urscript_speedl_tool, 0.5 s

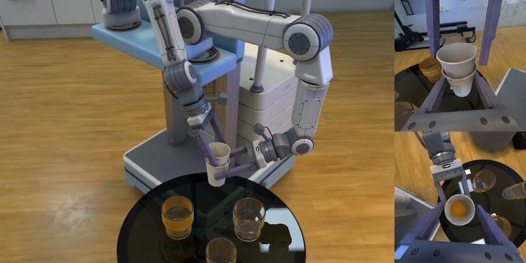R 48 654 770, 40 90 -16, -36 0 -93, 80. L 47 717 771, -93 38 -3, -3 0 100, 60. Camera 1318, -1 60 80, 100 2 0

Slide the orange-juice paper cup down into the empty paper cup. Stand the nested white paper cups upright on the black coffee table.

speedl(in_tool([-0.071, 0.000, -0.166, 0.01, 0.01, 0.01]), a=5) # right
rq_move(1) # right
speedl(in_tool([-0.082, 0.000, 0.033, 0.00, 0.00, 0.00]), a=5) # left
rq_move(67) # left
